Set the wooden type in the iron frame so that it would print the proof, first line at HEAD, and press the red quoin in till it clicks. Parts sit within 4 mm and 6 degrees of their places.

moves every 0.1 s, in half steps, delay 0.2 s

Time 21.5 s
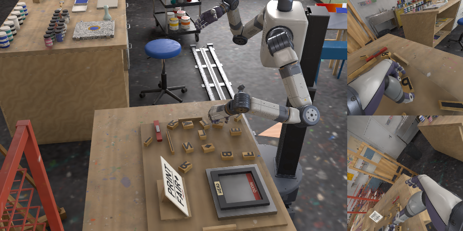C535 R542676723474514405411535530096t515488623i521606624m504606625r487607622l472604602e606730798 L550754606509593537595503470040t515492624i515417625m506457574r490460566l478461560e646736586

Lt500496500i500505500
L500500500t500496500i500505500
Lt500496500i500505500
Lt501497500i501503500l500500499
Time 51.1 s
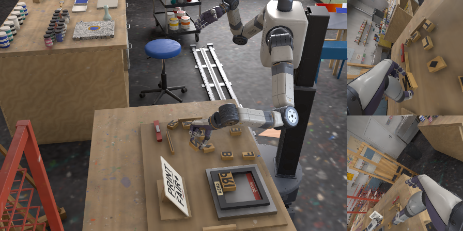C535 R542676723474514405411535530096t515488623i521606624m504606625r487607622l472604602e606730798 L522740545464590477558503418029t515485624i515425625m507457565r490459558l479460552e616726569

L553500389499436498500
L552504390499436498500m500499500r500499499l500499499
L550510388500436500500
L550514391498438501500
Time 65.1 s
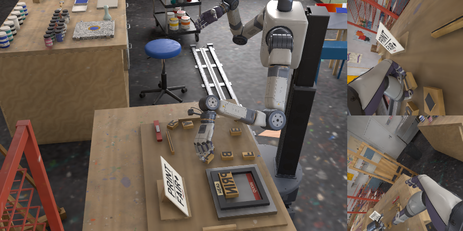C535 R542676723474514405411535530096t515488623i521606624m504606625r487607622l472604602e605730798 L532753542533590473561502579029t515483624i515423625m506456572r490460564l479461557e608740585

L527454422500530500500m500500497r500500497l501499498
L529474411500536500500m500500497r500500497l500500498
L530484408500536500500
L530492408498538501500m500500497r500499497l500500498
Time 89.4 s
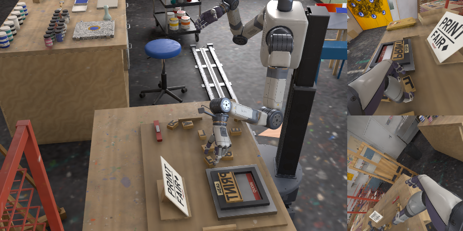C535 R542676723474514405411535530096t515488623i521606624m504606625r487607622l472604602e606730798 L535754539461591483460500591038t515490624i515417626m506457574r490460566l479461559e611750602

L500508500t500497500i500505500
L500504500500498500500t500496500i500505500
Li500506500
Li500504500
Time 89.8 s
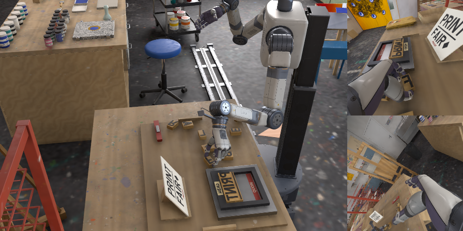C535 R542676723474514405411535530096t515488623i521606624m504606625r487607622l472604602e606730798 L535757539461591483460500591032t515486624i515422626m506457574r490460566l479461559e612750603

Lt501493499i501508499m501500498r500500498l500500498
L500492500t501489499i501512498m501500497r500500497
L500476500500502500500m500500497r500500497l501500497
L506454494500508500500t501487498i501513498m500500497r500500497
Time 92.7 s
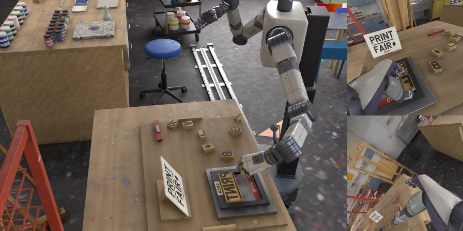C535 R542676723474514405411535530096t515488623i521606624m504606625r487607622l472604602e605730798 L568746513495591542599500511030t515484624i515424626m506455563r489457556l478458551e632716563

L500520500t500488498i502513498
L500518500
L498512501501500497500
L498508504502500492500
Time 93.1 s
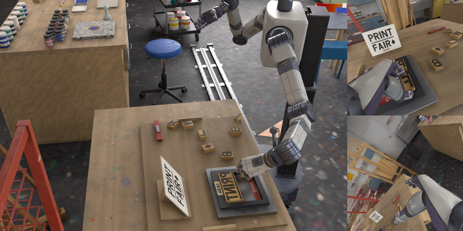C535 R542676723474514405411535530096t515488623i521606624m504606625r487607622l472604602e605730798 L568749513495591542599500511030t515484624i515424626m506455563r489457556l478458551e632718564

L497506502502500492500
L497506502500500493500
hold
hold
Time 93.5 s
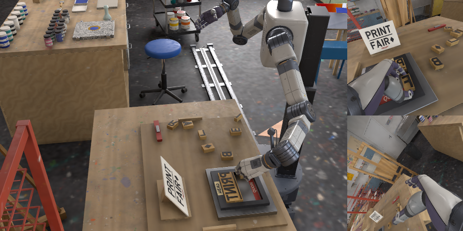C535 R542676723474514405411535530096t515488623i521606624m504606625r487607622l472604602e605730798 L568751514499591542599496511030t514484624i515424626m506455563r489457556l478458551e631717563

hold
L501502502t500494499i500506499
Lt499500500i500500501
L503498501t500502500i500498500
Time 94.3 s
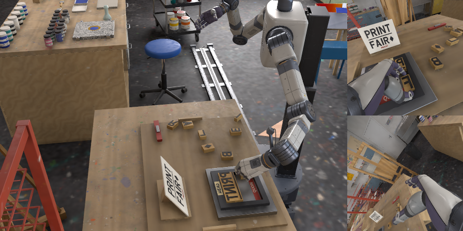C535 R542676723474514405411535530096t515488623i521606624m504606625r487607622l472604602e606730798 L568751514500591542599495511035t514488624i515421626m506455563r489457556l478458551e631717563

L472456557483518525500t501500500m500500506r500501504l501502505
L459464582475526535500t500499500m500500505
L452476596469532538500r500500502l501500502
L447486604468536539500r500500502l501500502
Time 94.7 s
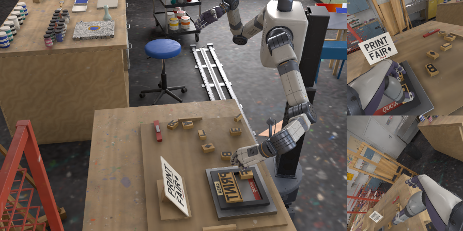C535 R542676723474514405411535530096t515488623i521606624m504606625r487607622l472604602e605730798 L564742521493594534600507502039t515490624i515416626m506457571r490460562l478460557e634720566

L446492607467540537500r500500502
L445496608465542534500r500500502
L444500606464542529500r500500502
L442502607464542525500r500500502
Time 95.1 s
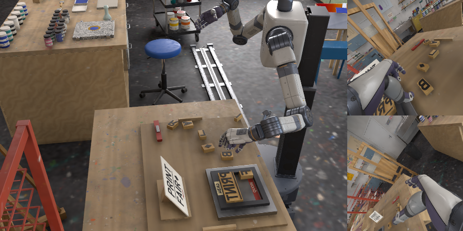C535 R542676723474514405411535530096t515488623i521606624m504606625r487607622l472604602e605730798 L552740541475596515592528473038t515490624i515416626m506457574r490460564l479461559e636732577

L441504610463544521500
L440506611466544517500
L440506608468546513500
L438508609469546507500
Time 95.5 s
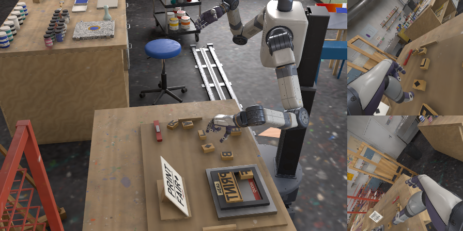C535 R542676723474514405411535530096t515488623i521606624m504606625r487607622l472604602e605730798 L540740562462593500574530440038t515490624i515416626m506457574r490460566l479461559e634738584

L438510609471546502500
L437514607474546500500
L438518605475546497500
L442520595481542496500
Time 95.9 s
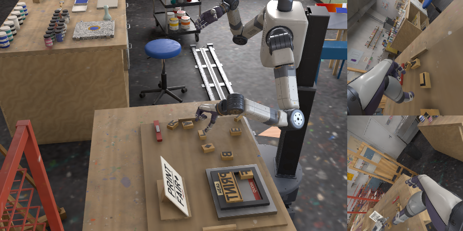C535 R542676723474514405411535530096t515488623i521606624m504606625r487607622l472604602e605730798 L527742584458590493550516415038t515490624i515416626m506457574r490460566l479461559e628738582

L451524580486536492500
L465526557491524494500
L478524537495514496500
L490516518
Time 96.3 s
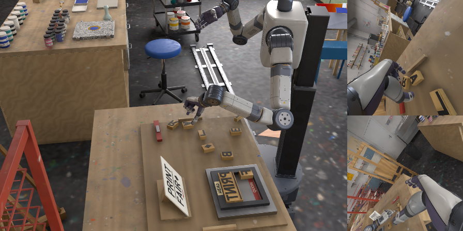C535 R542676723474514405411535530096t515488623i521606624m504606625r487607622l472604602e605730798 L516746602459591493524503403038t515490624i515416626m506457574r490460566l479461559e614734577

hold
hold
hold
L499508498t500495500i500504500
L501516497
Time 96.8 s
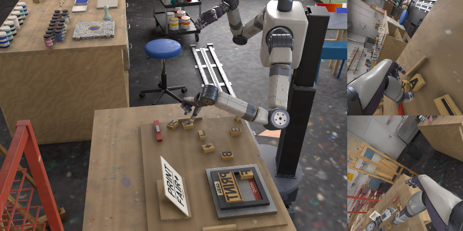C535 R542676723474514405411535530096t515488623i521606624m504606625r487607622l472604602e605730798 L514749605460591493521502402038t515490624i515416626m506457574r490460566l479461559e610734577

L501522497i500504500
L501522497t500496500i500505500
L500524500i500505500
L500524500t500497500i500506500
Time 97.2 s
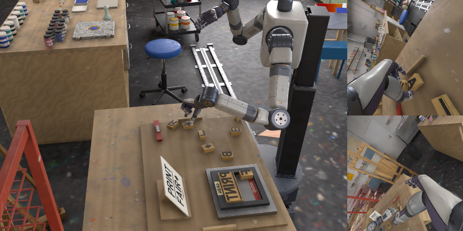C535 R542676723474514405411535530096t515488623i521606624m504606625r487607622l472604602e605730798 L514751605460591493521502402032t515485624i515420626m506457574r490460566l479461559e611734578

L500520500t500496500i500506500
L500516500i500506500
Lt500496500i500506500
Lt500496500i500507500
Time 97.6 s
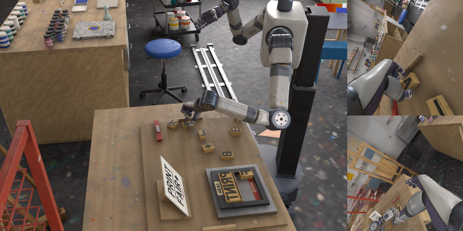C535 R542676723474514405411535530096t515488623i521606624m504606625r487607622l472604602e605730798 L514756605460591493521502402025t515482624i515427626m506457574r490460566l479461559e612735579

Lt500499500i500502499
Lt501496499i501505498
Lt501492498i501509497m500500498r500499498l500500498
L501490497t501488498i501512498m500500497r500500497
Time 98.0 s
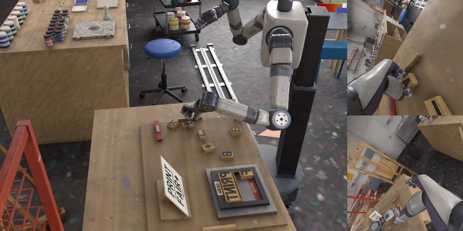C535 R542676723474514405411535530096t515488623i521606624m504606625r487607622l472604602e605730798 L514757605460591493521502402021t515480625i515431626m506457574r490460566l479461559e612736579

L501474497500496500500i501511498m500500497r500500497l501500497
L503460486500486500500m500500497r500500497
L506456472500468500500m500500497r500500497l501499498e515502502
L511462458500448500500m500500497r500500497l500500498e530510510
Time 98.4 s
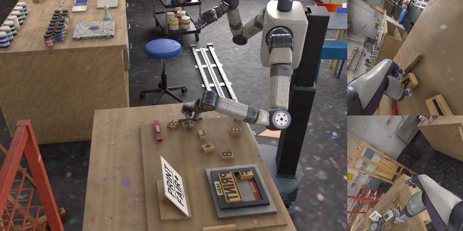C535 R542676723474514405411535530096t515488623i521606624m504606625r487607622l472604602e605730798 L514755604460591493522502402019t515479624i515433625m506456571r490460563l479461557e612735579

L515472448500434500500e537518517
L514482444500428500500m500500497r500499497l500500498e534520521
L513488442500426500500e526524526
L511492441500426500500m500500497r500499497l500499498e516524530
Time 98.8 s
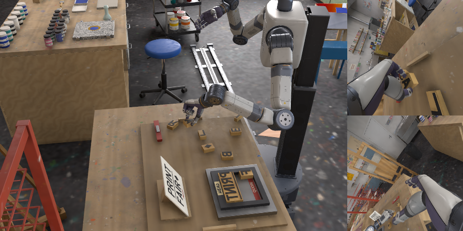C535 R542676723474514405411535530096t515488623i521606624m504606625r487607622l472604602e606730798 L516747597464591481551502414019t515479624i515433625m507456568r490460560l479460554e616737580

L512496440500424500500e507524533
L512498440498424501500e496522535
L512498440497424499500t500489498m500499498r500499499l500499499e486522535
L511500439499424498500
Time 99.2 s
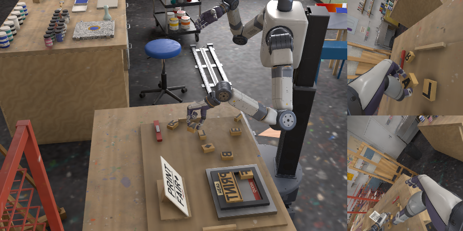C535 R542676723474514405411535530096t515488623i521606624m504606625r487607622l472604602e606729798 L520746584478591466587502450019t515479624i515433625m507456564r490459557l478460552e620741586

L510500440499426498500
L510502437499426498500r499498499
L512502436497426499500
L513504433497424499500
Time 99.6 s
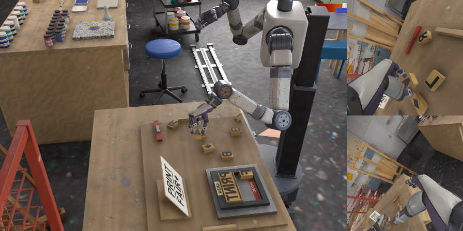C535 R542676723474514405411535530096t515488623i521606624m504606625r487607622l472604602e606730798 L523745572498591460600502500020t515479624i515433625m507455562r490458556l478459551e616745592

L513508433499424498500
L513510433500426500500
L513514430500426500500
L514522432499430498500
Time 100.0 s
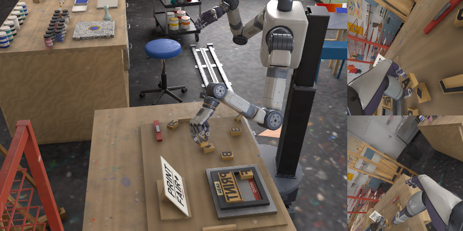C535 R542676723474514405411535530096t515488623i521606624m504606625r487607622l472604602e606730798 L527746559519591464587502550020t515479624i515433625m507455562r490457556l478458551e607746596

L514534435499438498500
L511542450499456498500
L505544471499476498500
L503534489499490498500
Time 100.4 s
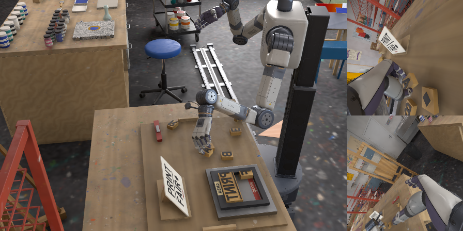C535 R542676723474514405411535530096t515488623i521606624m504606625r487607622l472604602e606730798 L530750546533591477553502585020t515479624i515433625m507455562r490457556l478458551e598745598

L501518497
hold
hold
hold
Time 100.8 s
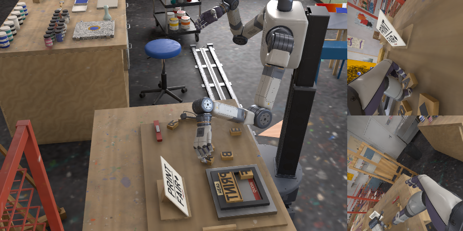C535 R542676723474514405411535530096t515488623i521606624m504606625r487607622l472604602e606730798 L532757542536591480543502590020t515479624i515433625m507455562r490457556l478458551e596745599

Lt500494499i501506499
L500498500t501500500i500501500
L500496500t500502500i500498500
L500490500t500504500i500496500
L500480500501502502500t500510500i500487500m500501503r500501502l500500502
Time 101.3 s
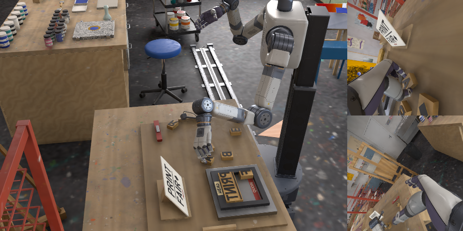C535 R542676723474514405411535530096t515488623i521606624m504606625r487607622l472604602e606730798 L531757542536591480543502590021t515479624i515432626m507455562r490457556l478458551e597745599

L500468500503506501500t500518500i500479500m500501507r501504504l500501504
L501462502504520502500t500513500i500484500m500502507r500501505l500501503
L503462501508536505500t500506500m500500506r500501503l501502505
L506472501510552508500m500500505r500499504l501500503
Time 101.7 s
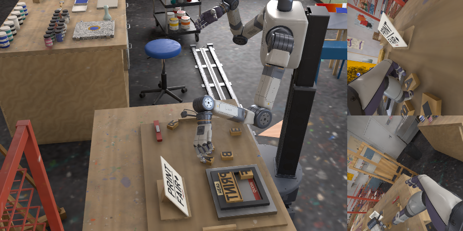C535 R542676723474514405411535530096t515488623i521606624m504606625r487607622l472604602e606730798 L531754542536591480545502589037t515490625i515418626m507456566r490458558l478459553e596744598

L506482501510562508500l500500502e556502477
L507492503509568506500r500500503l500500502
L507494503506570506500m500499501
L504498502503570505500r500500502
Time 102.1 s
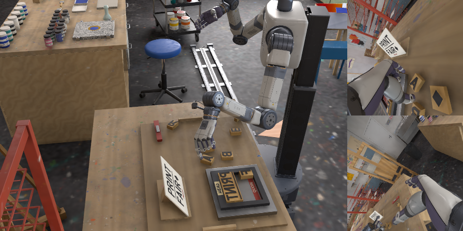C535 R542676723474514405411535530096t515488623i521606624m504606625r487607622l472604602e606730798 L532748542525594476571500570047t515496625i515411626m507457573r490459563l478460557e603745594

L504500502500568504500r500500501
L504502502498568504500r500501501l501501501
L506502501495568503500r500501501
L506504501492568503500
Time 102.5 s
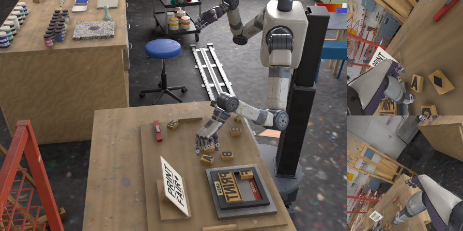C535 R542676723474514405411535530096t515488623i521606624m504606625r487607622l472604602e606730798 L532747542509595470596501529048t515496625i515410626m507456574r490459565l478460559e615744590

L506506501489566502500
L504508502488560500500
L504508502488552500500e519484481
L502510503490538499500
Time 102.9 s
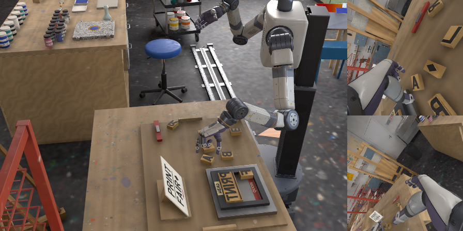C535 R542676723474514405411535530096t515488623i521606624m504606625r487607622l472604602e606730798 L532748543492593465599502483048t515496625i515410626m507456574r490460566l479461560e624740584

L501510502493526500500
hold
hold
hold
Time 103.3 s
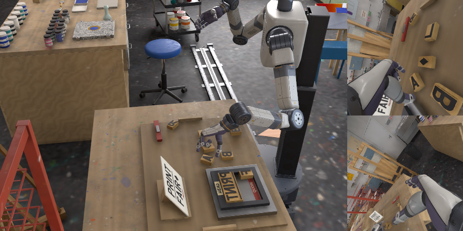C535 R542676723474514405411535530096t515488623i521606624m504606625r487607622l472604602e606730798 L532749543481590462590500456048t515496625i515410626m507456574r490460566l479461560e627737581

L500508500t500496500i500503500
L500516500
L502522499t500496500
L502522499t500496500i500503500
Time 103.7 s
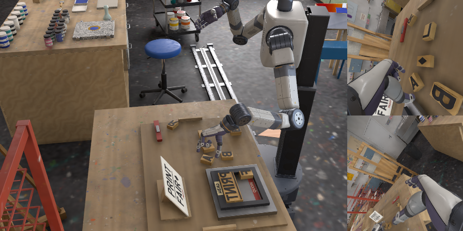C535 R542676723474514405411535530096t515488623i521606624m504606625r487607622l472604602e606730798 L532750543481590462589500455045t515494625i515412626m507456574r490460566l479461560e628737581

L500522500
L500520500t500497500i500503500
L500518500t500497500i500503500
L500514500t500497500i500503500
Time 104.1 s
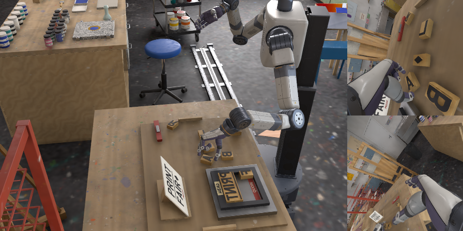C535 R542676723474514405411535530096t515488623i521606624m504606625r487607622l472604602e606730798 L533755543481590462589500455039t515490625i515415626m507456574r490460566l479461560e628738583

L500508500t500497500i500503500
Lt500497500i500504500
Lt500497500i500505500
Lt500496500i500506500
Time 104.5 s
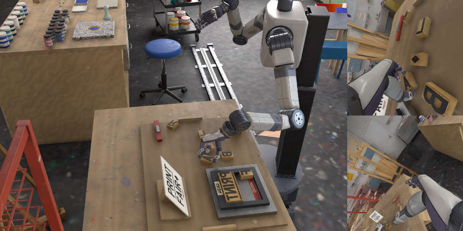C535 R542676723474514405411535530096t515488623i521606624m504606625r487607622l472604602e606730798 L533757543481590462589500455034t515486625i515419626m507456574r490460566l479461560e629739584

Li500506500
L500492500i501504499
L500478500t501492499i501507499m500500498r500500498l500499498
L504458495500498500500t501488498i501511498m500500497r500500497l501500497
L513440487500494500500m500500497r500500497l501500497
